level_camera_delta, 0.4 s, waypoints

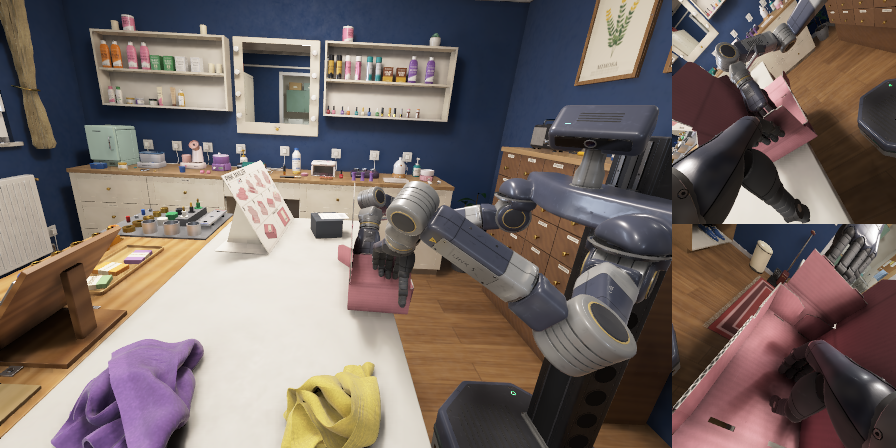R 122 433 829, 0 100 0, -11 0 -99, 35, tips 15 22 124, 21 72 125, 4 72 125, -12 73 122, -27 75 109. L 148 334 602, 0 100 1, -2 1 -100, 96, tips 15 19 120, 21 -100 126, 4 -99 126, -12 -101 122, -28 -100 104. Base. Camera 1251, 1 32 95, 100 -5 0

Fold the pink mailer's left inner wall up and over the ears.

R501511502501500499517t498488501i501508501m500501501r500500500l500500500 L495519542500500500474t500483505i500516500m500521500r500520500l500505502 B500500500
